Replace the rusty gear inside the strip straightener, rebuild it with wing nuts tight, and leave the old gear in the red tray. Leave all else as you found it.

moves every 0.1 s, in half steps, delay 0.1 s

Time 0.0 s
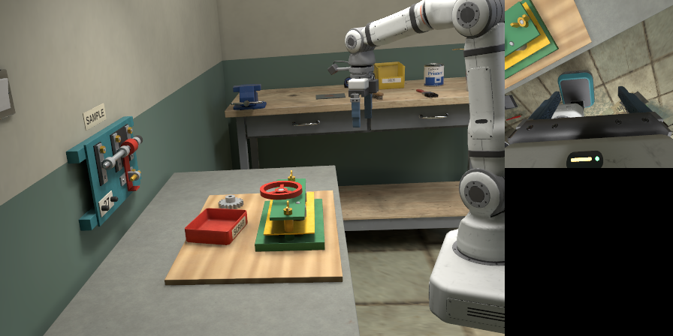C517 R574589631500600501545499589110e625514555

hold
R500496500
R500484500e500486500
R500470500e500468500
R500456500e500456500
R500448500e500456500
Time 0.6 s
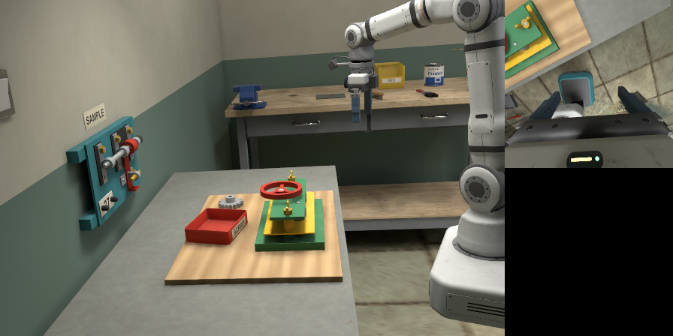C517 R574584631500600501545499589110e626511555

R500448500e501458498
R500454500e500458500
R500458500e500458500
R500460500e500458500
R500458500e500458500
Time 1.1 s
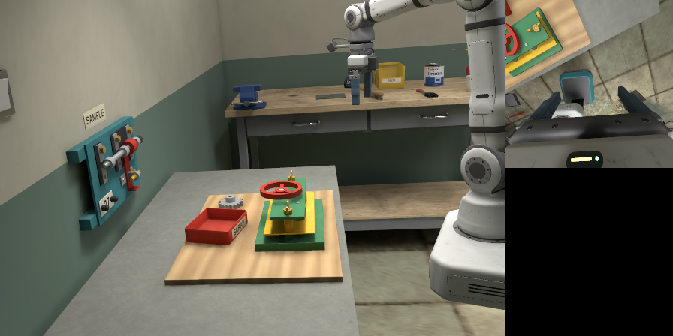C517 R574571631500600501545499589110e626500555

R500458500e500458500
R500460500e500458500
R500460500e500458500
R500462500e500458500
R500472500e499460502
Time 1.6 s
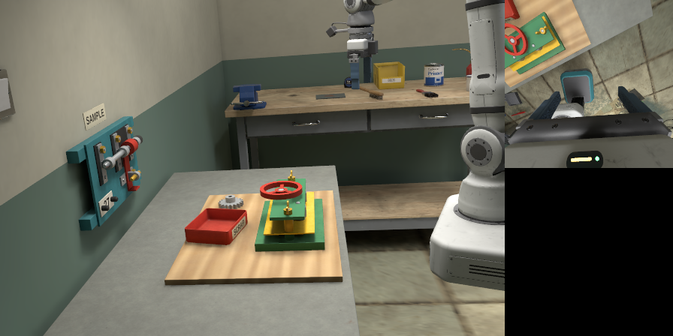C517 R574560631500600501545499589110e626489555

Re499476502
hold
hold
hold
hold
hold
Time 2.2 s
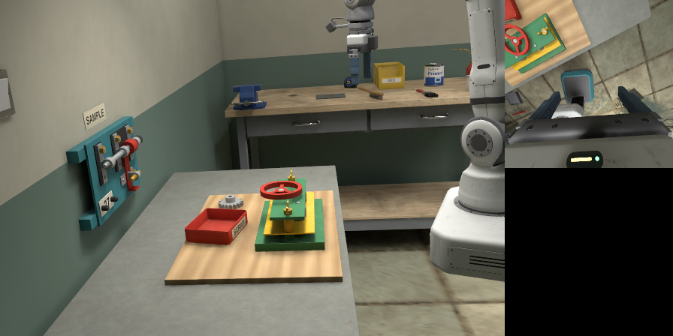C517 R574558631500600501545499589110e625484555

B502500508
B505500523
B508500544
R498500499 B510501564
B513501580
R497498498 B514502588
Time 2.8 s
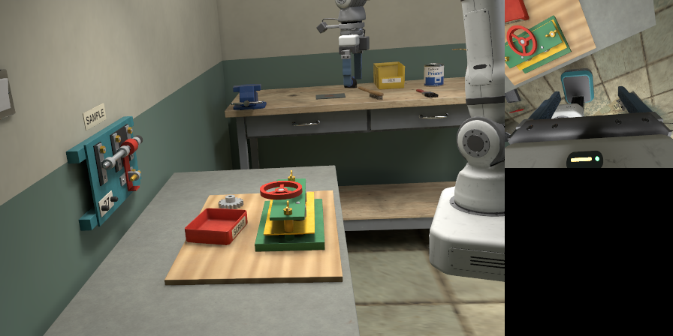C517 R565558627500600501539499592110e622484555

B514502592
R498500499 B512502588
B510503576
B507505555
B503505534
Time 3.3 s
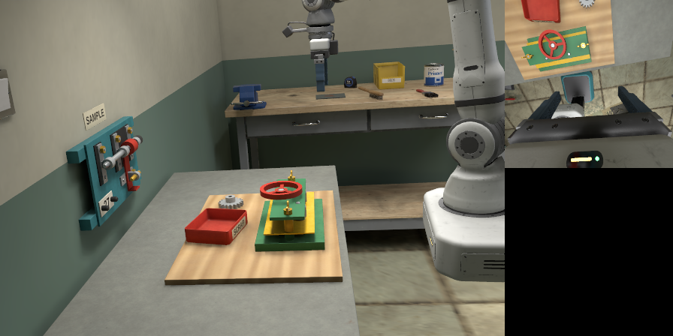C517 R541558610500600501517499598110e613484552

R505500504
hold
R502500501
hold
R502498501
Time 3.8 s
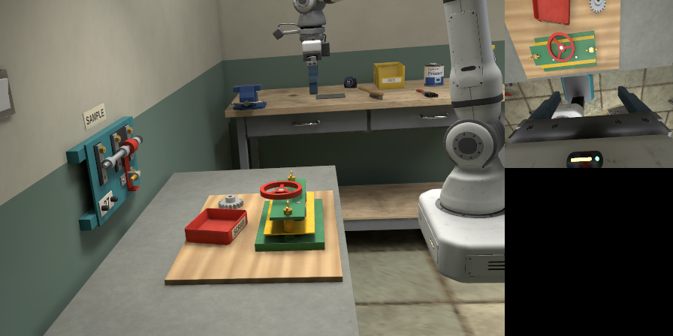C517 R537558606500600501512499599110e612484552

hold
hold
hold
R488512480 B500500500
R472524458
R457536435500498500500
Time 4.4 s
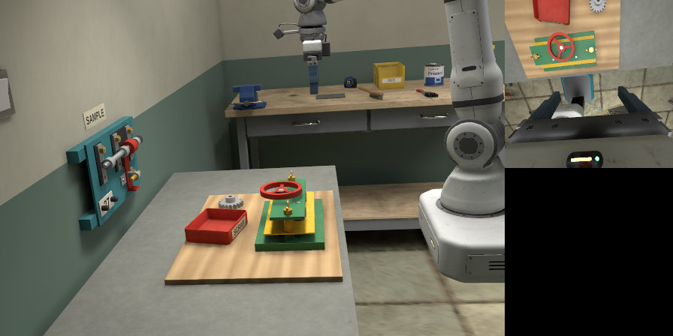C517 R536559605500600501512499599110e612484552

R451542426
R450546425499498502500
R453548427
R463546443497498500500
R476540463
